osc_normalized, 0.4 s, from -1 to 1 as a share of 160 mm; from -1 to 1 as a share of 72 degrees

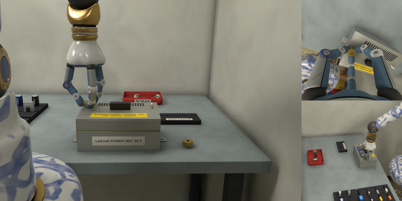R 411 32 99, 0 0 -100, 23 -97 0, 19, tips 0 -17 146, 15 8 146, -16 8 146. Base. Camera -151 -278 274, 93 25 -26, 26 -97 2

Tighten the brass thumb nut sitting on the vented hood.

[0.003, 0.003, -0.001, 0.003, -0.006, -0.699, 0.94, 0.000, 0.000, 0.000, 0.000, 0.000, 0.000, 0.000, 0.000, 0.000, 0.000, 0.000, 0.000]
